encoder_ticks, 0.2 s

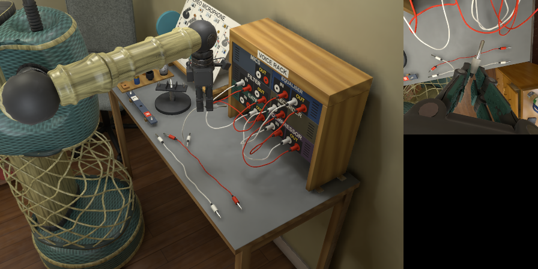R joints 136 45 59 108 -61 -85 43, 671 -203 1090, 2 -1 -100, 19 -98 1, 13. Torso joints 530. Camera 834 -1209 1827, -13 75 -65, 99 15 -3
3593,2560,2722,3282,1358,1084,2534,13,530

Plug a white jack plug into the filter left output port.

3563,2508,2761,3254,1373,1088,2413,0,529
